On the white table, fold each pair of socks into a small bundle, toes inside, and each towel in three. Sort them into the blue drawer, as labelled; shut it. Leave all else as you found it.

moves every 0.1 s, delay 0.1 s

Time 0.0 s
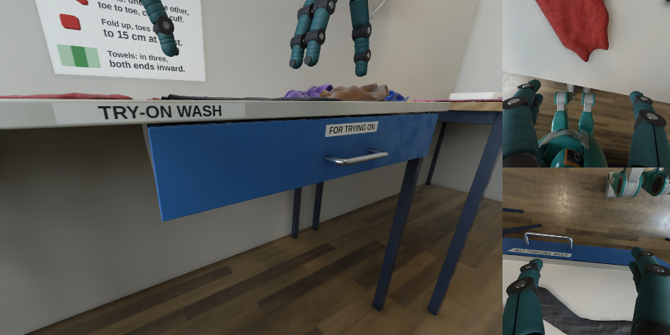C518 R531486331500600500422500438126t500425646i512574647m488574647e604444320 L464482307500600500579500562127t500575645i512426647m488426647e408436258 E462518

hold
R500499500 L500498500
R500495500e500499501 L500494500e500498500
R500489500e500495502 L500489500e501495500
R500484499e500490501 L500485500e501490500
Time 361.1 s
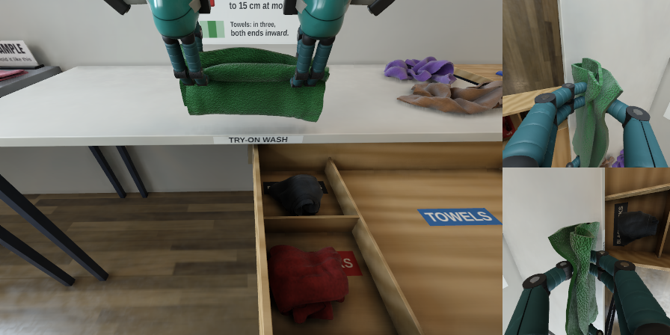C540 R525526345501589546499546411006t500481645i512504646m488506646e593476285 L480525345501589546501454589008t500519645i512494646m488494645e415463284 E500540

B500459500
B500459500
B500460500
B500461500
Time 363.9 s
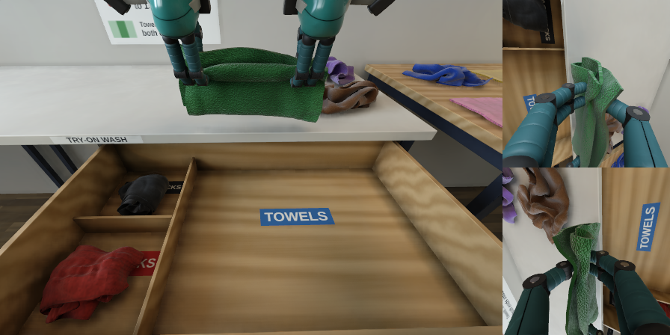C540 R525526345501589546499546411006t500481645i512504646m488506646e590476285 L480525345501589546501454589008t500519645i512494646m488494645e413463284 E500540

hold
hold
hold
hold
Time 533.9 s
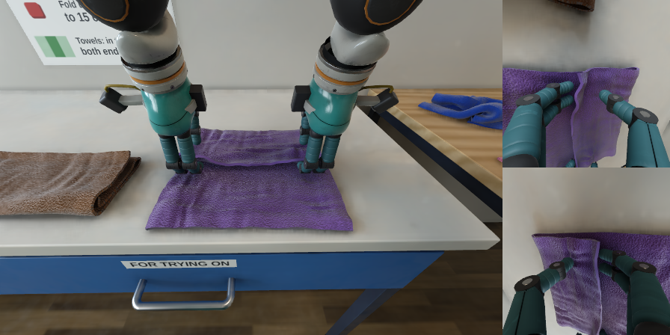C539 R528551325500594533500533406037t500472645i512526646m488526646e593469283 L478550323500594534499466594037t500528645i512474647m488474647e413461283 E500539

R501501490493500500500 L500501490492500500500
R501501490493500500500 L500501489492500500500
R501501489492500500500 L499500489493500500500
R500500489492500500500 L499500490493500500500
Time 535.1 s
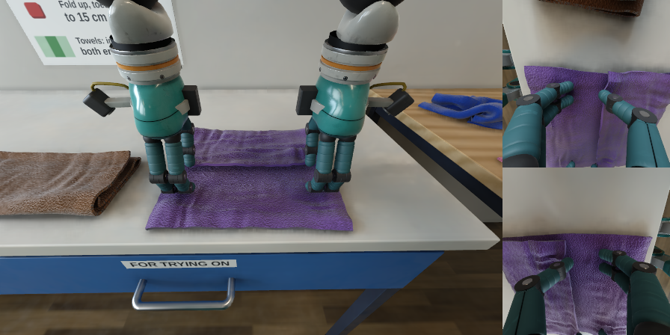C539 R528551312500600509500509400037t500472645i512526646m488526646e594469283 L477550310500600509499491600037t500527645i512474647m488474647e412461283 E500539

R500500494497500500500 L499500494498500500500
R500500494497500500500 L499500494498500500500
R501500495498500500500 L500500495498500500500
hold
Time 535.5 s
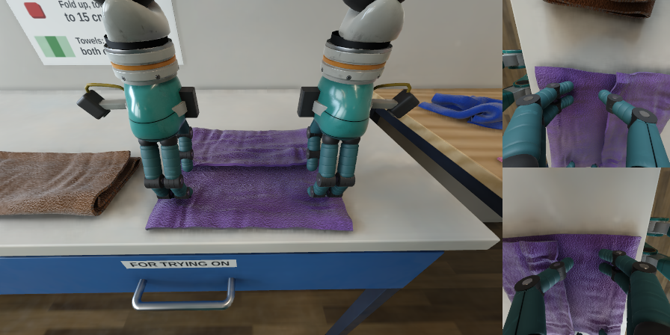C539 R528551310499600505501505400037t500472645i512526646m488526646e595469283 L477550307500600506499494600037t500527645i512474647m488474647e412461282 E500539

R500500499
L500500500
hold
L500500499
R500500496 L500500496499500500500
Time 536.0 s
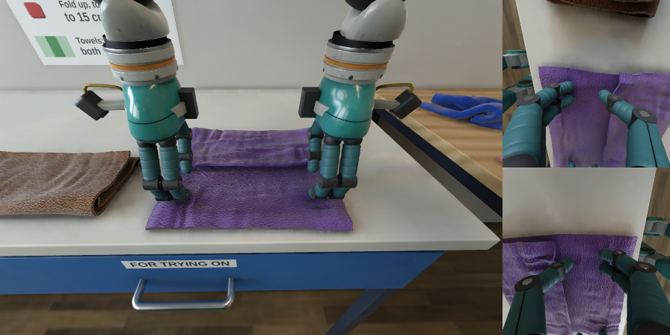C539 R528551309499600505501505400037t500472645i512526646m488526646e595469283 L477550306500600505499495600037t500527645i512474647m488474647e412461282 E500539

R500499492499500500500 L500499492
R500499489 L500499489499500500500
R499499488498500499500 L499499488498500500500
R499500486 L499500487
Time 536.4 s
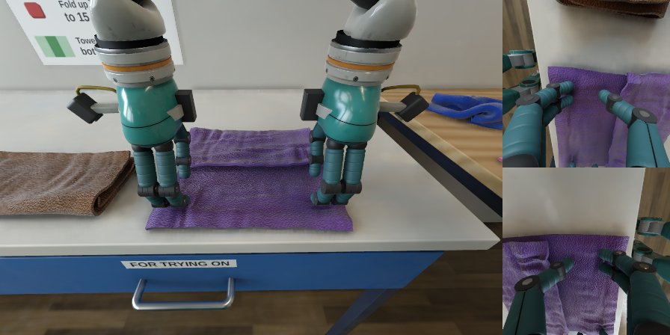C539 R528551304500600503501503400037t500472645i512526646m488526646e595469282 L477550302500600503499497600037t500527645i512474647m488474647e411461282 E500539

R499500486498500500500 L500500486498500500500
R499500485498500500500e501497500 L500500485498500500500
R499500486498500500500 L500500485498500500500
R499502487 L500503487e501498500
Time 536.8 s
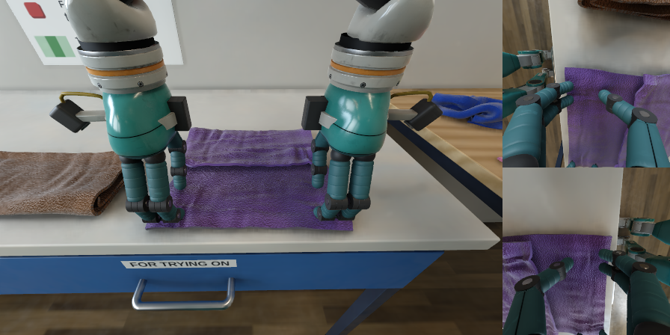C539 R528551298500600501501501400037t500472645i512526646m488526646e596468282 L477550296500600501499499600037t500527645i512474647m488474647e409461281 E500539

R500505489 L500505489
R500507491 L501506490
R500506493 L500506492
R499504496 L500504496
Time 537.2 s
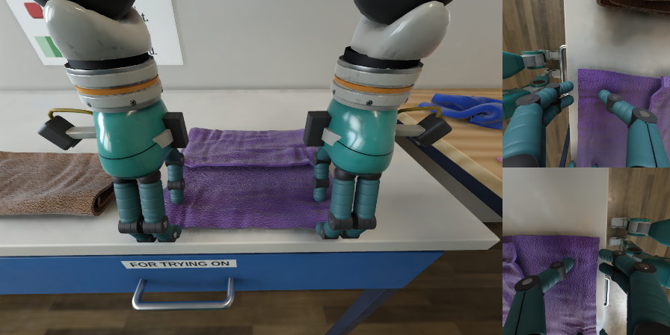C539 R528553294500600500501500400037t500472645i512526646m488526646e596470282 L477552292500600500499500600037t500527645i512474647m488474647e410461282 E500539

hold
hold
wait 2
R500501500 L500501500
R500502500 L500502500
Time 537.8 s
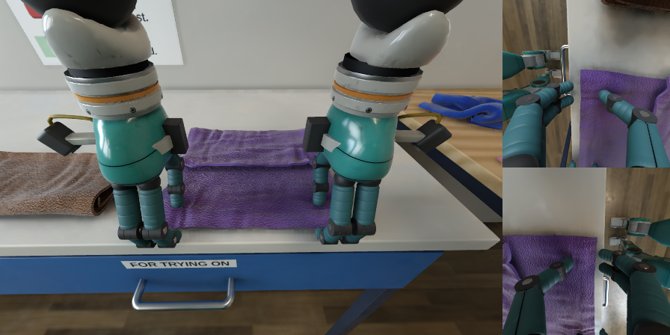C539 R527554294500600500501500400037t500472645i512526646m488526646e596470282 L477553291500600500499500600037t500527645i512474647m488474647e410462282 E500539

R500503500 L500503500
R500503500 L500503500
R500503500 L500502500
L500502500
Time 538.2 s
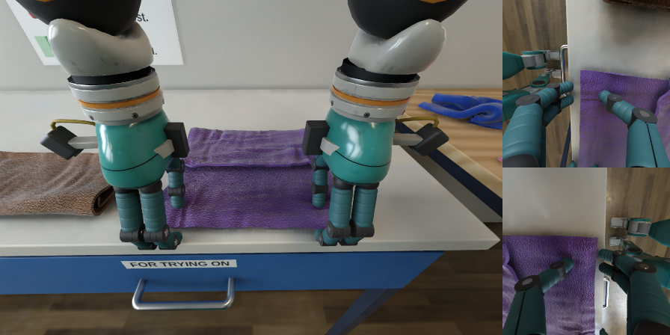C539 R527555294500600500501500400036t500473645i512526646m488526646e596471282 L477554291500600500499500600037t500527645i512474647m488474647e410462282 E500539

R501503500t500500501 L500503500
hold
hold
Lt500501501
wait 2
Rt500504500i500495500m500496500 L500502501t500496500i500505500m500505500
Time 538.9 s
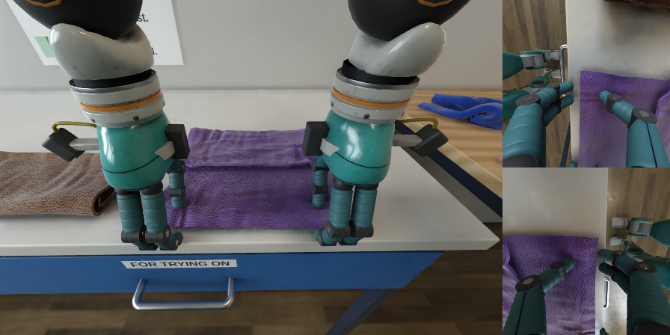C539 R528555294500600501501501400036t500473645i512526646m488526646e596471282 L477554292500600501499499600036t500527645i512474647m488474647e410463282 E500539

R500502501 L500502502
R500502502t500504500m500496500 L500502503t500495500i500505500m500505500
R500502503t500504500i500495500m500496500 L500502503t500496500i500505500m500505500
R500502503t500504500i500495500m500496500 L500501503t500496500i500505500m500505500
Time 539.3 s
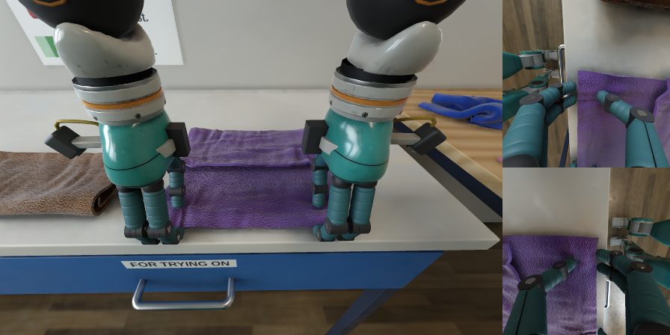C539 R527555295500600501501501400027t500477645i512521646m488522646e596471282 L477554293500600501499499600026t500522645i512479647m488479646e410463282 E500539

R500502503t500504500m500496500 L500501502t500496501i500505500m500505500
R500502503i500495500m500496500 L500502503i500505500m500505500
R500501503t500503501i500495500m500496500 L500502503t500496501i500505500m500505500
R500502503t500503501i500495500m500496500 L500502503t500496500i500505500m500505500
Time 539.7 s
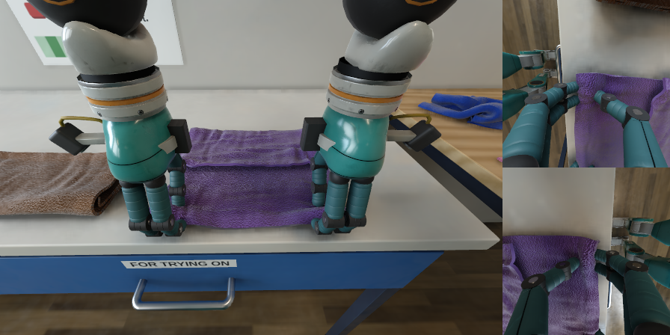C539 R527555297500600501501501400017t500482645i512516647m488518646e595471282 L477554294500600501499499600016t500517645i512484647m488485647e410463282 E500539

R500502503t500503501i500495500m500496500 L500502503t500496500i500505500m500505500
R500502503t500503501i500495500m500496500 L500502503t500496500i500506500m500505500
R500502503t500503501i500495500m500496500 L500502503t500496501i500506500m500505500
Rt500503501i500495500m500496500 Lt500496501i500506500m500505500
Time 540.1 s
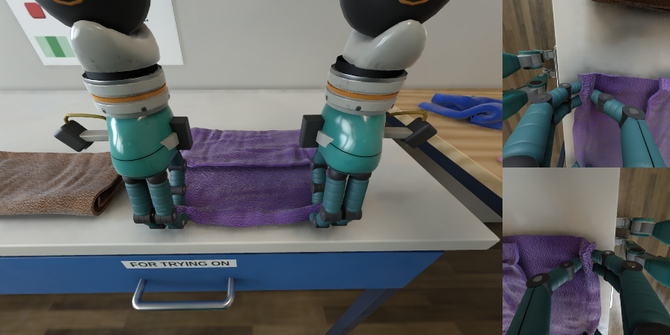C539 R527555298500600501501501400006t500488645i512510647m488513646e595471282 L477554296500600501499499600004t500511645i512491647m488490647e411463282 E500539

Rt500503501i500495500m500496501 Lt500496501i500506500m500505500
Rt500504500i500494499m500496500 L499503500t500495500i500507499m500506499
Rt500505500i500494500m500495500 Lt500500499i500508499m500507499
R501503500t500500499i500493499m500493499 L500503499t500501499m500507499
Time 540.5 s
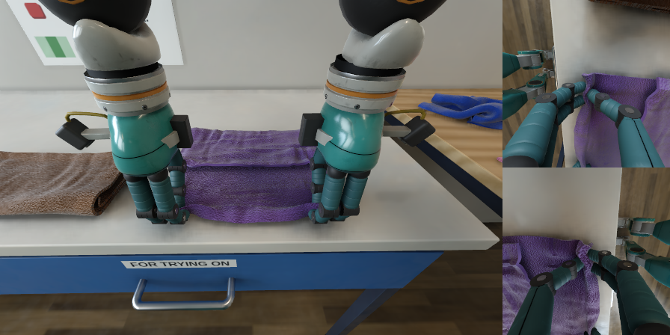C539 R527555299500600501501501400003t500489646i512507647m488511647e595471283 L477554296500600501499499600000t500510646i512493648m488492648e410463282 E500539

Rt500500499i500493499 Li500504498m500508499
Rm500493499 Lt500489496i500509495m500508496
R500502500i500497499m500493499 L499502501t500480491i500515491m500513492
Rt500501500m500492499 Lt500473486i500521488m500519488
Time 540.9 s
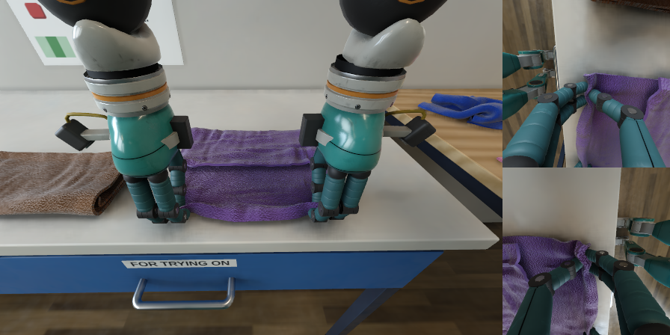C539 R527555298500600500501500400002t500487646i512505648m488508648e595471283 L477554296500600501499499600000t500511645i512495647m488495647e410463282 E500539

Rt500504498i500494497m500494497 Lm500519489
R501502501t500514494i500487494m500488494 L500501500
Rt500522489i500480490m500482490
Rt500524487i500479489m500481489
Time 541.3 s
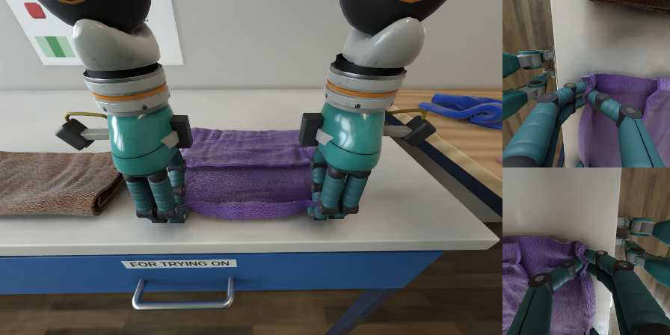C539 R527555298500600500501500400000t500489645i512503647m488504647e595471282 L477554296500600500499500600000t500509645i512495647m488495647e411463282 E500539

hold
Rm500482490
R500501500 L500501499499500500500
R500499497498500500500 L500500497497500500500
R501498495496500500500 L500498494496500500500
R501496493495500500500 L500496492496500500500
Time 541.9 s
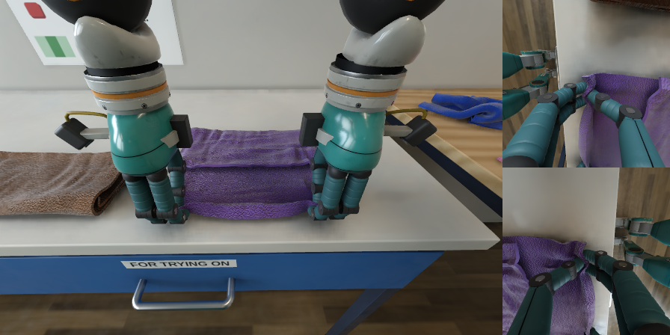C539 R528554297500600497501497400000t500489645i512503647m488504646e595471282 L477553294500600496499504600000t500509645i512495647m488495647e410463282 E500539

R500495492495500500500 L500494492495500500500
R499495491494500500500 L500494491494500500500
R500496490494501500500 L500495490494500500500
R500497489494500500500 L500497488494500500500
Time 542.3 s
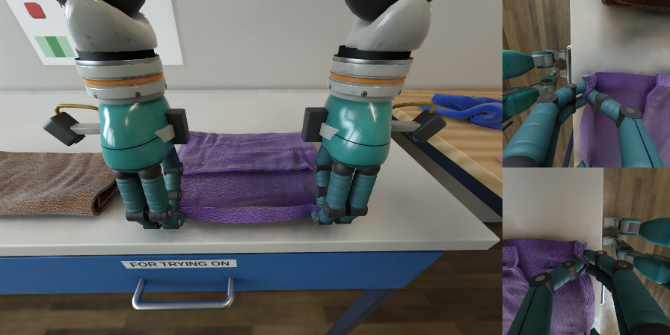C539 R528552292500599489500489401000t500489645i512503647m488504646e596470282 L477551290500599488499512599000t500509645i512495647m488495647e410462282 E500539

R501497487494500500500 L500497486494500500500
R500497486494500500500 L500497486494500500500
R500497485494500499500 L500497486494500500500
R500497486494500499500 L500497485494500500500
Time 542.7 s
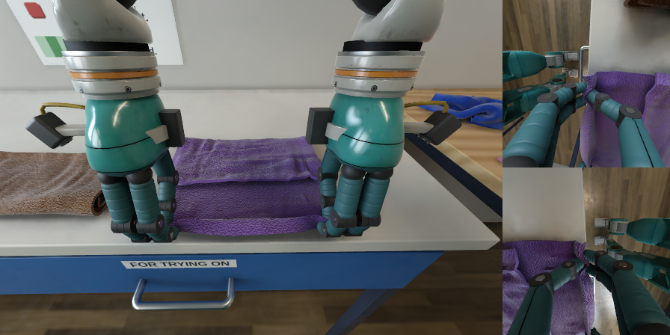C539 R528550287500598481500481402000t500489645i512503647m488504646e596470282 L477550284500598481499519598000t500509645i512495647m488495647e409462281 E500539

R500498486495500500500 L500498485494500500500
R500498487495500500500 L500499486495500500500
R501499487495500500500 L500499487495500500500
R500499488496500500500 L500499489496500500500
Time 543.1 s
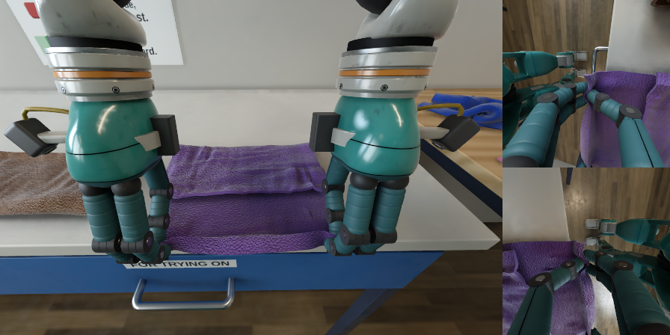C539 R528549281500596474500474404000t500489645i512503647m488504646e597471282 L477549278500596473499527596000t500509645i512495647m488495647e409463281 E500539

R500500489496500500500 L500500490496500500500
R500500491497500500500 L500500491497500500500
R500500492497500500500 L500500492497501500500
R501500495
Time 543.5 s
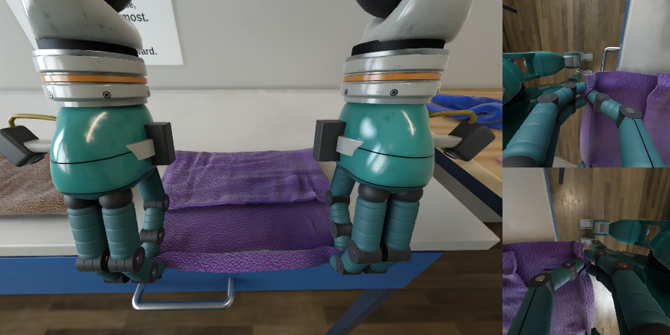C539 R528549277500595469500469405000t500489644i512503647m488504646e597472281 L477548274500595469500531595000t500509645i512495647m488495647e408464281 E500539

hold
hold
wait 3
L500501499
hold
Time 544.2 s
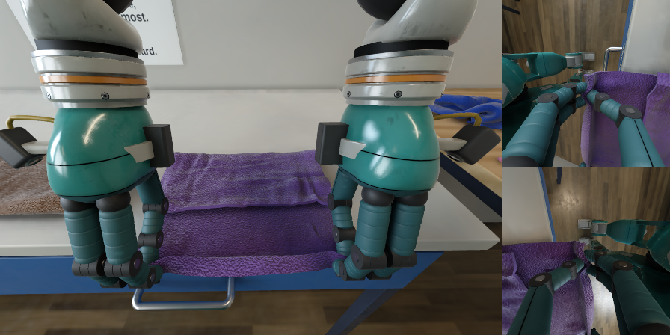C539 R528549276500595469500469405000t500489644i512503647m488504646e597472281 L477548273500595468500532595000t500509645i512495647m488495647e408464281 E500539

hold
L499500500
R499497501501500500500 L499497502501500500500
R499493503502501500500 L499494503502500500500
R499491504502501500500 L499493504502500500500
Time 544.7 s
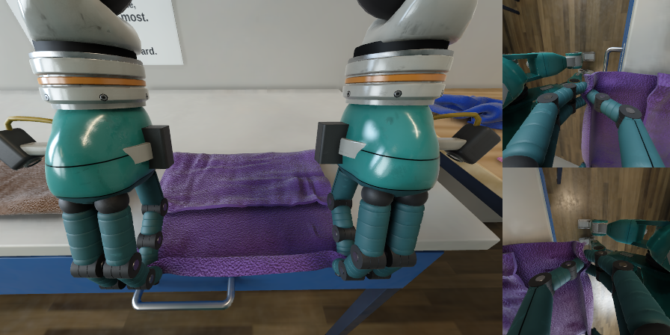C539 R527548277500595470500470405000t500489644i512503647m488504646e597471281 L477548274500595469500531595000t500509645i512495647m488495647e408463281 E500539

R499491504502501500500 L499493504502501500500
R499491505502501500500 L500493505502501500500
R499491506502501500500e500491501 L500492505502501500500
R499492506502501500500e500491501 L499492505503501500500
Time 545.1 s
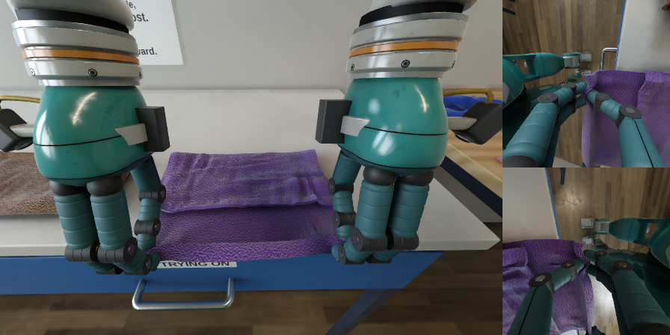C539 R527544279500596473499473404000t500489644i512503647m488504646e597468282 L477545276500596472501528596000t500509645i512495647m488495647e408461280 E500539

R499492506502501500500 L499493506503501500500
R499491507502501500500 L500493507
R500491508502501500500 L500493507502500500500
R500491509 L500492508
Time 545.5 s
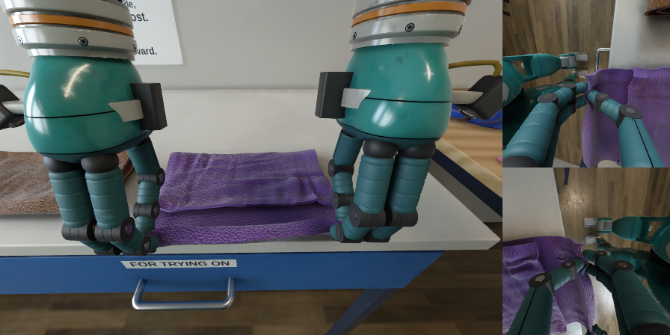C539 R527540282499597476497476403000t500489645i512503647m488504646e597465282 L476541279499597475502525597000t500509645i512495647m488495647e407458280 E500539

R500490510502500500500 L500491509502500500500
R500490512 L500492511
R500490514501500500500 L500492511501500500500
R500492515501500500500 L500493512501500500500
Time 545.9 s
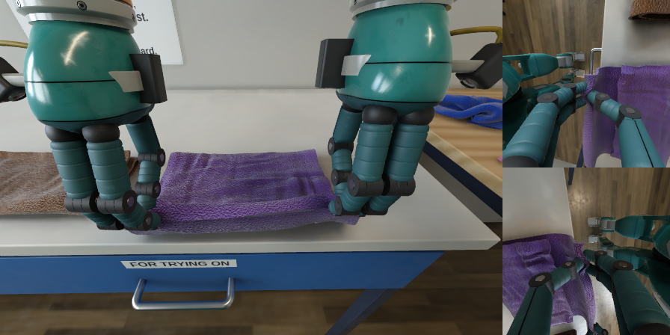C539 R527536287499598478497478403000t500489645i512503647m488504646e597463282 L476538283500597478502522597000t500509645i512495647m488495647e407456280 E500539

R500494515 L499494513e503493501
R500496516 L499496514e504495501
R500497517 L500498515
R500497518499500500500 L500498516499500500500
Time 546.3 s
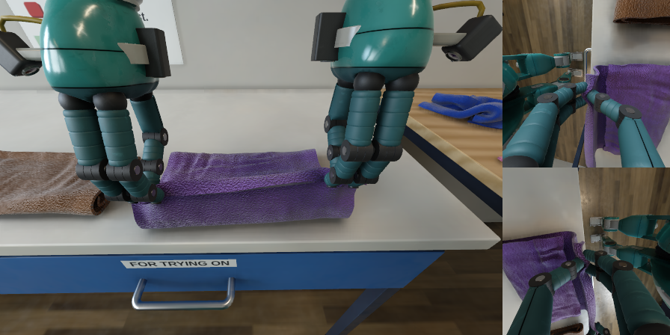C539 R527534294499598479497479402000t500489645i512503647m488504646e595462283 L476535289500598479502521598000t500509645i512495647m488495647e408454280 E500539

R500499518 L500499515498500501500
R500499518498500500500 L500499515
R500500518 L499500515499500500500
R500502517498500500500 L499502514498500500500
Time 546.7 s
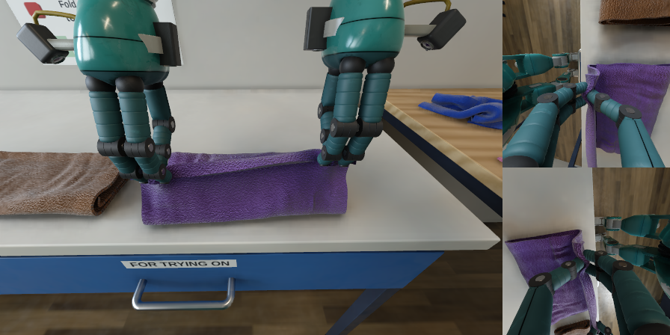C539 R527533301499597476497476403000t500489645i512503647m488504646e592463284 L476535295499597477502523597000t500509645i512495647m488495647e411455281 E500539

R500504516498500500500 L499504514497500500500
R500507515497500500500e490503504 L500506514497500500500
R500509514497500500500 L500507513497500500500
R500510513498500500500 L500508511
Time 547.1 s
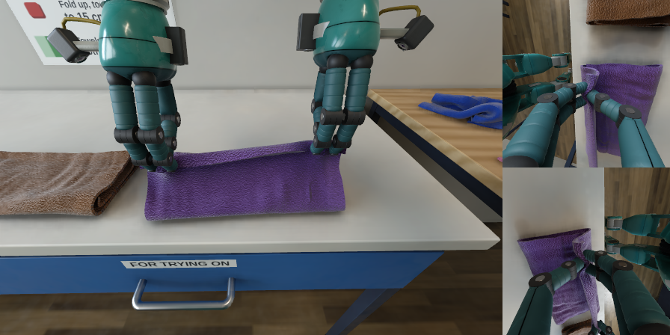C539 R527535308499596472497472404000t500489644i512503647m488504646e588465286 L476537301499596472502528596000t500509645i512495647m488495647e414459283 E500539

R500510512498500500500 L499509510498500500500
R500509511498500500500 L499509508498500500500
R500509509498500500500 L500508507498500500500
R500509507498500500500 L500507507498500500500
